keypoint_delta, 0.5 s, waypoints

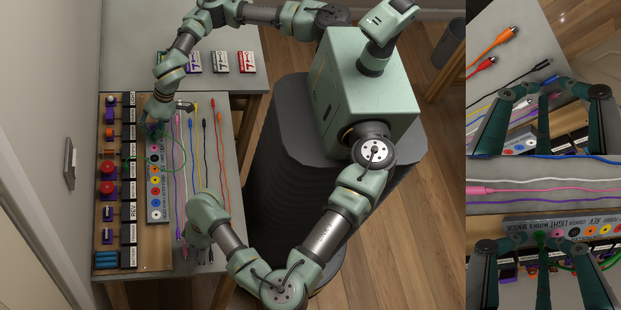R -94 1230 820, -18 97 -19, -38 -25 -89, 29, tips 0 -37 146, 13 7 146, -13 8 146. L 62 1257 465, 1 100 -4, 9 -4 -100, 30, tips 0 38 147, 13 -8 147, -14 -8 147. Base. Camera 1297, 10 85 52, 99 -12 0

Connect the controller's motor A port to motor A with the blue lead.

R522440517521502525515511515t500500500i500500500m499500501 L500500500t500501500i500500500m499499500 B500500500
